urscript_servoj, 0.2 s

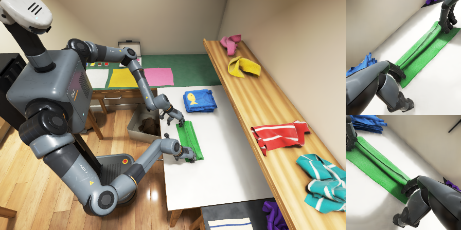R joints 30 48 -59 99 24 -55 59, 579 -169 824, -8 0 -100, 99 9 -8, 58, tips 17 9 123, 27 83 125, 6 85 125, -16 84 121. L joints 52 45 -85 99 25 -56 82, 564 75 824, -9 1 -100, -99 11 9, 58, tips 17 -10 124, 27 -84 125, 6 -84 125, -16 -84 121. Torso joints 723. Base. Camera 413 -574 1721, 13 63 -77, 99 -14 5
servoj([0.5274, 0.8465, -1.0247, 1.7216, 0.4192, -0.9610, 1.0223]) # right
rq_move(101) # right
set_thumb([0.017, 0.009, 0.123]) # right
set_index([0.027, 0.083, 0.125]) # right
set_middle([0.006, 0.085, 0.125]) # right
set_ring([-0.016, 0.084, 0.121]) # right
servoj([0.9049, 0.7932, -1.4921, 1.7235, 0.4412, -0.9702, 1.4246]) # left
rq_move(101) # left
set_thumb([0.017, -0.010, 0.124]) # left
set_index([0.027, -0.084, 0.125]) # left
set_middle([0.006, -0.084, 0.125]) # left
set_ring([-0.016, -0.084, 0.121]) # left
set_torso([0.723])
set_base([0.000, 0.000, 0.0000])

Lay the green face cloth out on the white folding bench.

servoj([0.5273, 0.8445, -1.0257, 1.7179, 0.4190, -0.9596, 1.0220]) # right
rq_move(102) # right
set_thumb([0.017, 0.010, 0.123]) # right
set_middle([0.006, 0.084, 0.125]) # right
servoj([0.9038, 0.7916, -1.4925, 1.7210, 0.4405, -0.9690, 1.4245]) # left
rq_move(100) # left
set_thumb([0.017, -0.009, 0.124]) # left
set_base([0.000, 0.000, 0.0005])
